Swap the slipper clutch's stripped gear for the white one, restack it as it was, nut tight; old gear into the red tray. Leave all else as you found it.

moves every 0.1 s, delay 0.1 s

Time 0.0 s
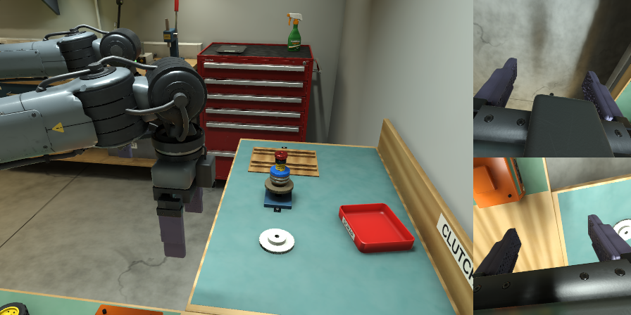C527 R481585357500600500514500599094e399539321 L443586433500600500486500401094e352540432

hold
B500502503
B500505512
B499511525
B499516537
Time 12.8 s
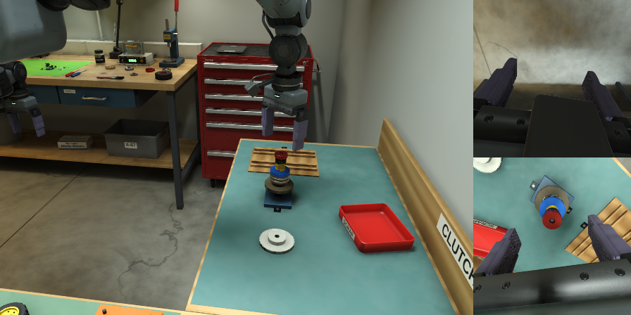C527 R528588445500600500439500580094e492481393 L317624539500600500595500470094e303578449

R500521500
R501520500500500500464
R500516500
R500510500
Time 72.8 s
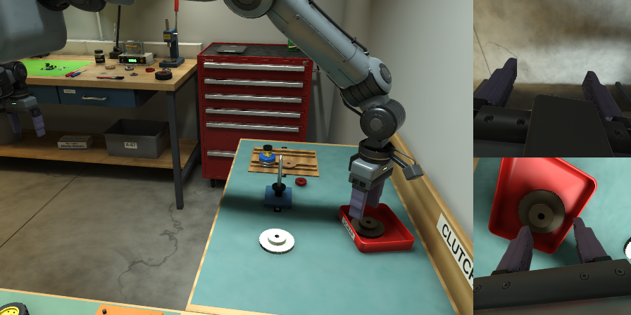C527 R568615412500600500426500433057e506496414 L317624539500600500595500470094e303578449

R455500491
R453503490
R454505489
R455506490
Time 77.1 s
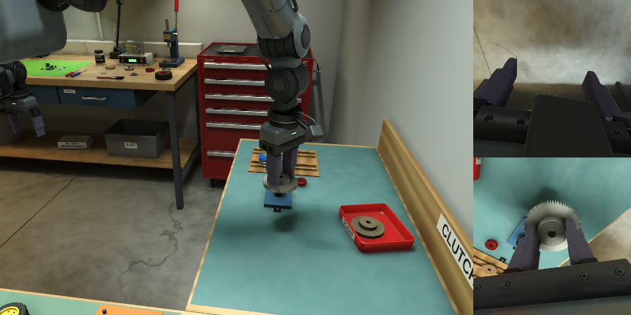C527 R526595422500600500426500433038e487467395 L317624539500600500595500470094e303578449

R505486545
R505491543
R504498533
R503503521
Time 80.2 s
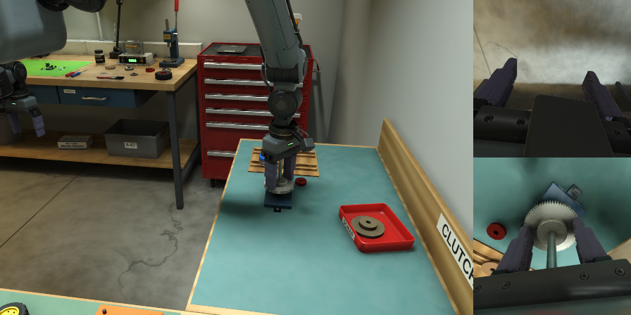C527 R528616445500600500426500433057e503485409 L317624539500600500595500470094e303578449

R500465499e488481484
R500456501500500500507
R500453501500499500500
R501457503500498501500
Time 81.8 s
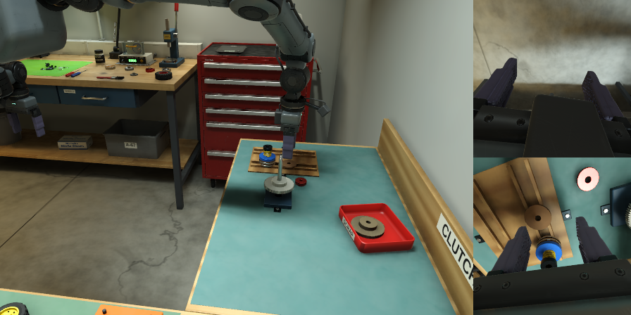C527 R539616484499600500480500402064e510509430 L317624539500600500595500470094e303578449

R503509507
hold
hold
R500500500
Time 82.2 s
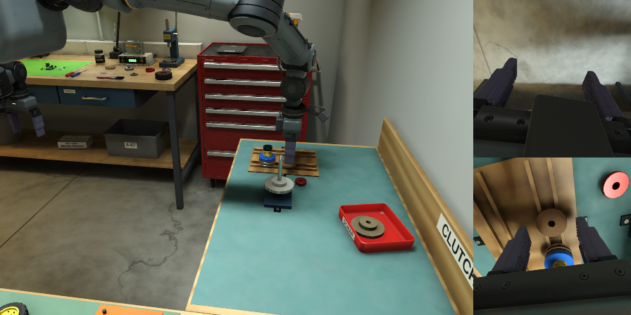C527 R541620487500600500484500401064e510512432 L317624539500600500595500470094e303578449

R500502500500499500500
R500509500
R500516500
R500518500
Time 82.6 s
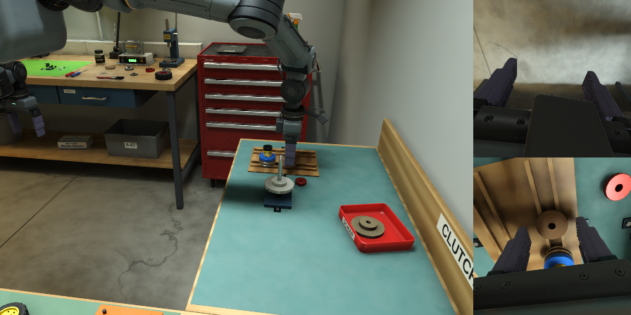C527 R541624487500600500485500401064e510514433 L317624539500600500595500470094e303578449

R500515500
R500508500
hold
hold
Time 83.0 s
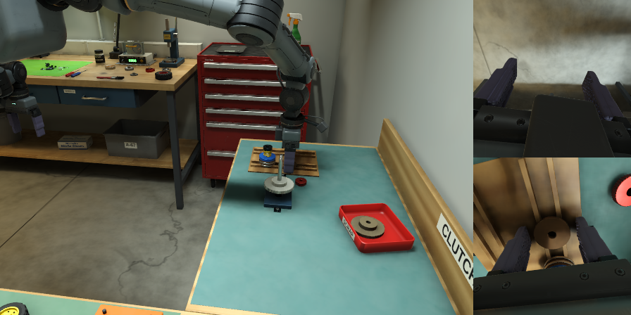C527 R540628487500600500485500401064e509516435 L317624539500600500595500470094e303578449

R500500499500500500460
R500500499500500500460
R500500500500500500460
hold
R500500500500500500460
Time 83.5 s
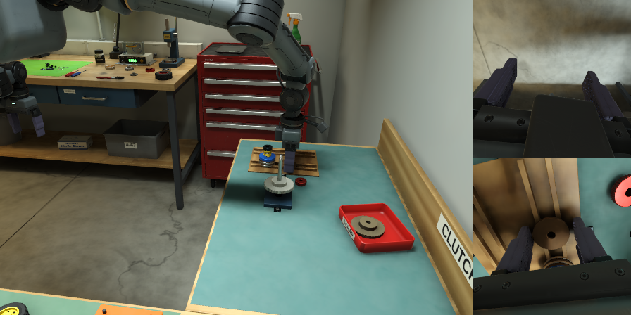C527 R540628487500600500485500401045e509516435 L317624539500600500595500470094e303578449

R500500500500500500490
R500500500500500500490
R500500500500500500490
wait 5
R500489500
R500477499
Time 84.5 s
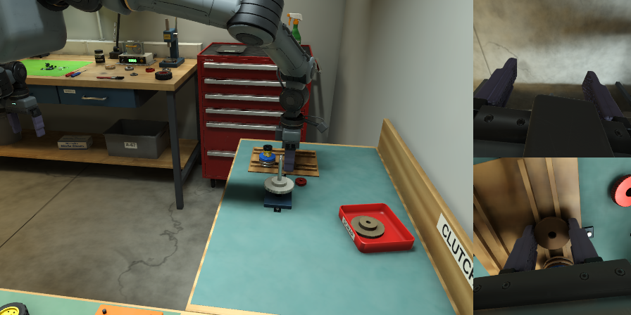C527 R540626487500600500485500401045e510515434 L317624539500600500595500470094e303578449

R499466492
R496459485
R493459475
R490463467
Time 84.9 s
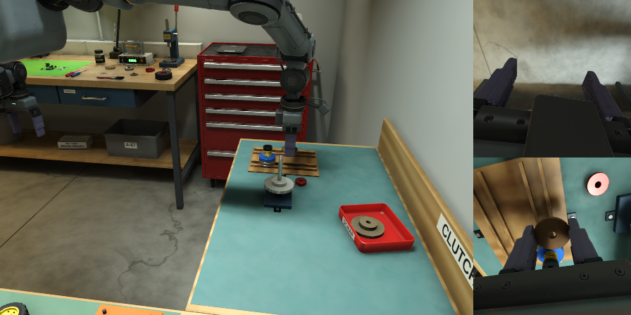C527 R539611482501600500485500401045e510505428 L317624539500600500595500470094e303578449

R489467461e489457469
R488471459
R487476456
R487480455
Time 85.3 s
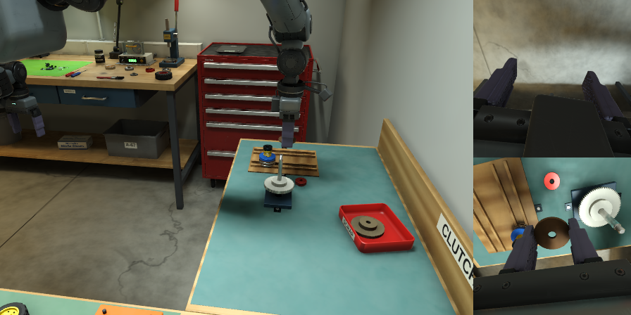C527 R534597464501600500485500401045e505486414 L317624539500600500595500470094e303578449

R488487458
R489494463
R493503476
R497510489
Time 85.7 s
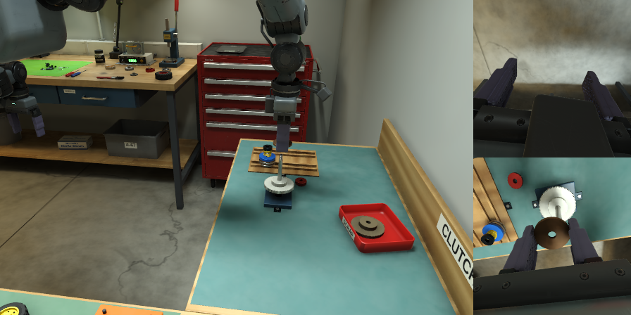C527 R529593446500600500485500401045e496471404 L317624538500600500595500470094e303578449

R499508497
hold
hold
R501502501
R501505501
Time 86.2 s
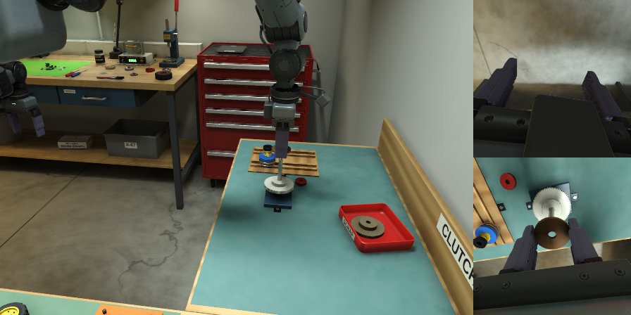C527 R528595445500600500485500401045e496472404 L317624539500600500595500470094e303578449

R501508500
R501510500
R500511500
R499512500
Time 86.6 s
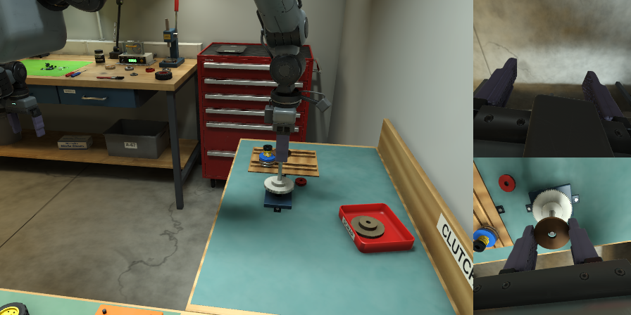C527 R529599445500600500485500401045e498474406 L317624539500600500595500470094e303578449

R500518500
R500525500
R500528500
R501526500
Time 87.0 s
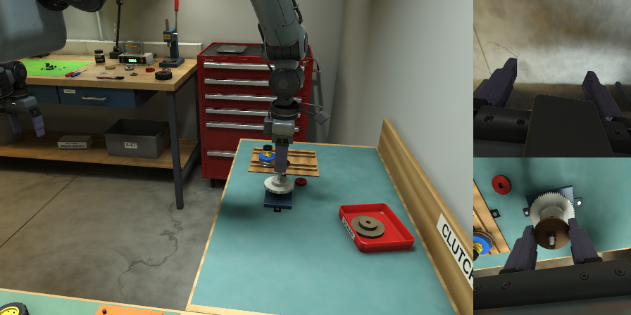C527 R528607445500600500485500401045e500478408 L317624539500600500595500470094e303578449

R501521500
R500514500500501500520
R500507500
hold
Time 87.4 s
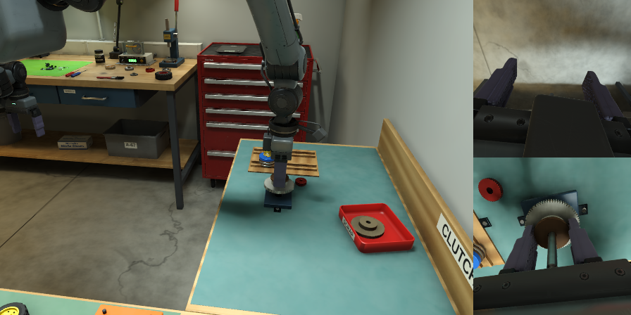C527 R528616445500600500485500401045e503484411 L317624539500600500595500470094e303578449

hold
hold
hold
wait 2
R500491500
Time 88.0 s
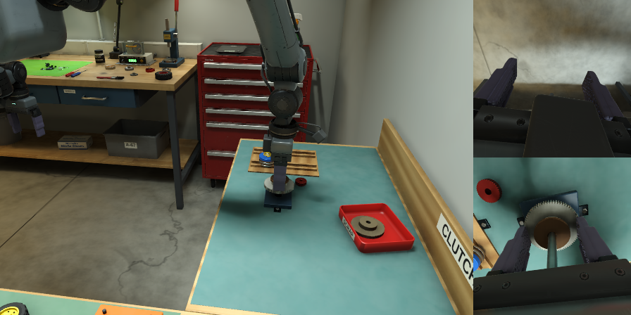C527 R528617445500600500484500401065e504485411 L317624539500600500595500470094e303578449

R500481500e493490489
R501470500e490483487
R500462500500499500503e487476487
R501458500e486476487
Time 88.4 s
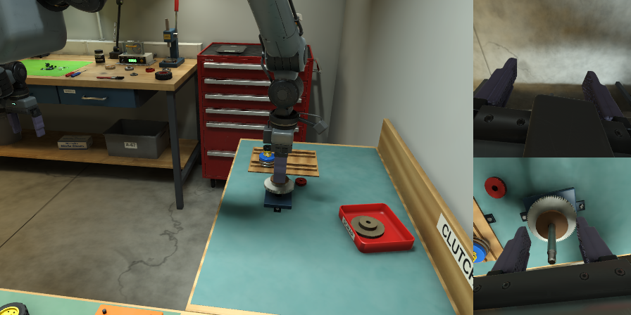C527 R528609445500600500484500401065e501480408 L317624538500600500595500470094e303578449

R500459501
R499469507500499500500
R498482516500497500500
R497496529500495501500
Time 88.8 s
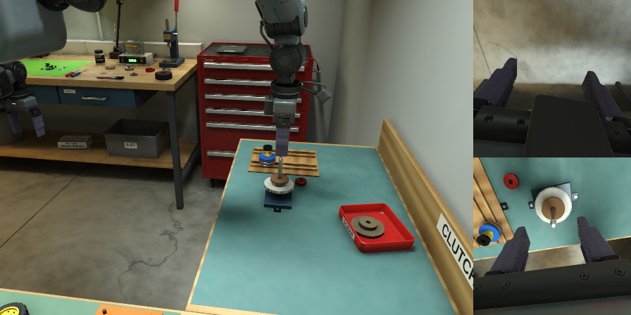C527 R529592446500600500486500401068e495471403 L317624538500600500595500470094e303578449

R496506538500494501500
R495514541500493500500
R495519542500493500500
R496522542500493500500
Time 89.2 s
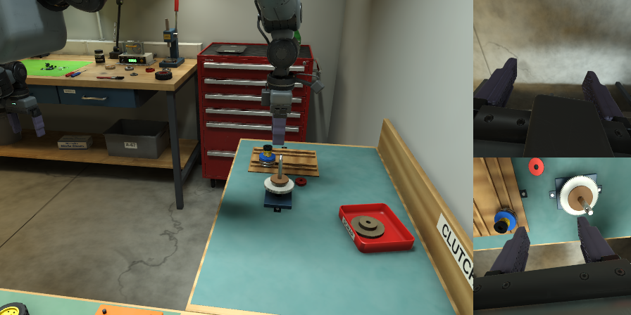C527 R527594464500600500496500400068e503481412 L317624539500600500595500470094e303578449

R496522541500493499500
R496523539500493499500
R496522535500494500500
R497517527500496500500
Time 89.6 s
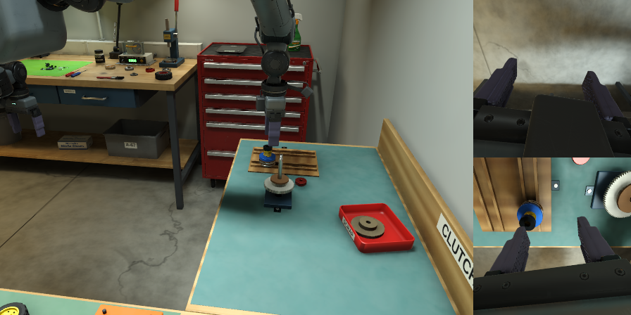C527 R525603480500600500506500400068e508494420 L317624539500600500595500470094e303578449

R498512519500497500500
R499506509
R500502503
hold
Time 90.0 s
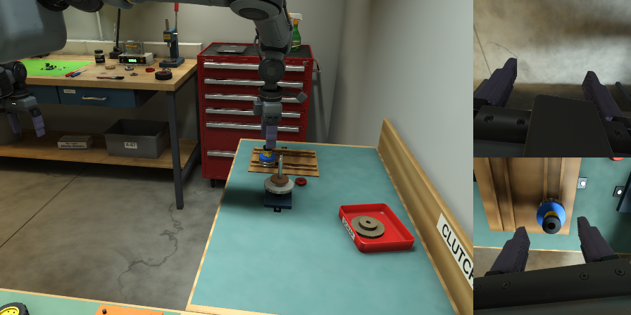C527 R524609489500600500511500401068e510504427 L317624539500600500595500470094e303578449

hold
R500507500
R501516500
R500524500
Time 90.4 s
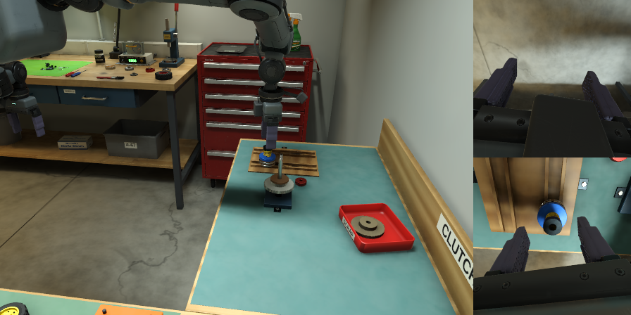C527 R525611489500600500511500401068e510505428 L317624539500600500595500470094e303578449

R500528499
R500527499
R500524500
R500519500
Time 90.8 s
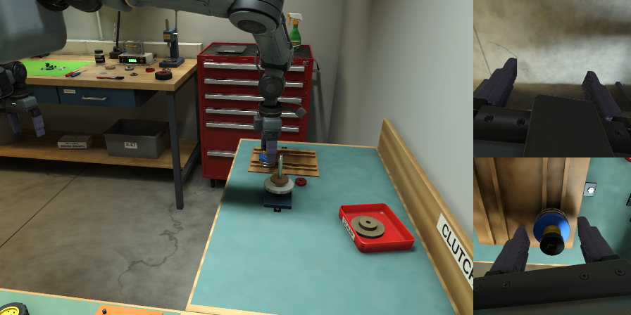C527 R525621489500600500511500401068e510510430 L317624539500600500595500470094e303578449

R500513500
R500507500
R500502500
hold
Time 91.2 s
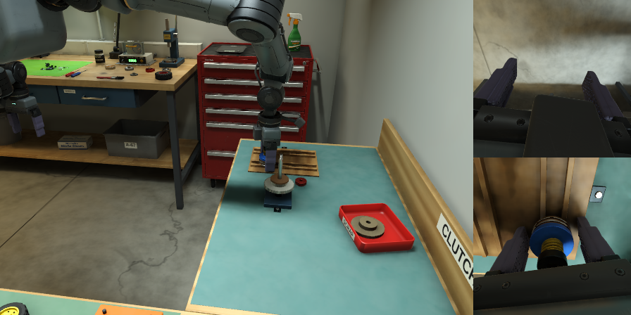C527 R524628489500600500511500401068e509514432 L317624539500600500595500470094e303578449

R500499500500500500460
R500499500500500500460
R500500500500500500460
hold
R500500500500500500460
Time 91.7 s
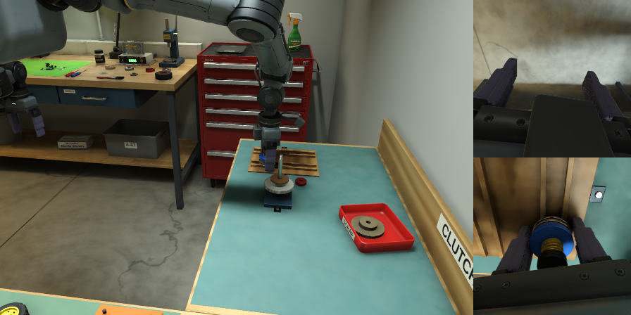C527 R524628489500600500511500401050e509514432 L317624539500600500595500470094e303578449

R500500500500500500490
R500500500500500500490
R500500500500500500490
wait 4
R500489500
R500477498
R503465492
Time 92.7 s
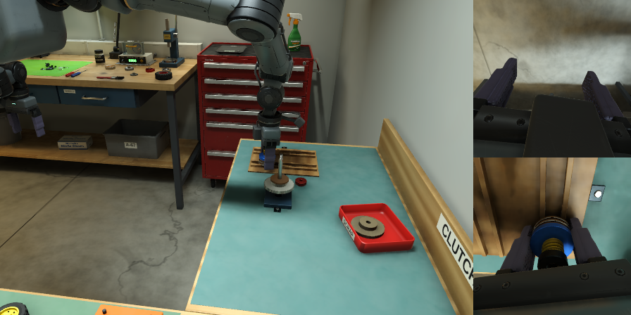C527 R524624489500600500511500401049e510511430 L316624539500600500595500470094e303578449

R503458483
R503457473
R503461465
R504467459e488457473
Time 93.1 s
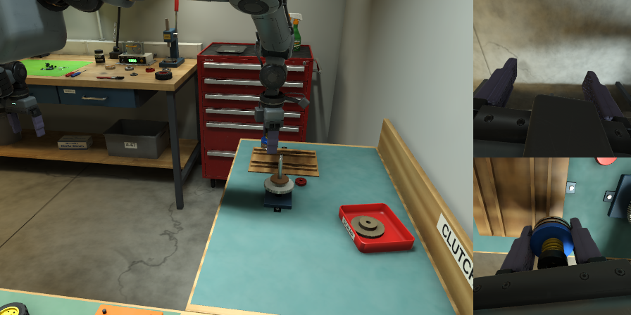C527 R525607480500600500511500401049e508492420 L317624539500600500595500470094e303578449

R505472456
R505475454
R505479453
R505486456
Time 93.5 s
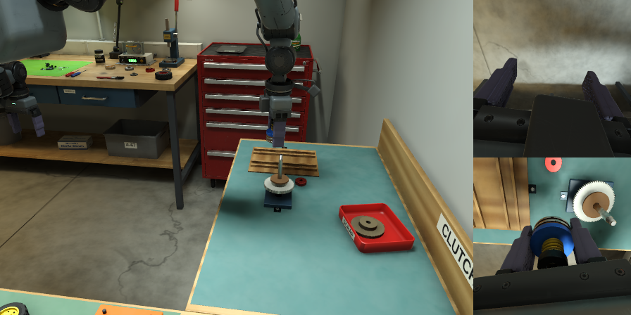C527 R527596462500600500511500401049e502478411 L317624539500600500595500470094e303578449

R504493462
R503502475
R501509488
R500508497
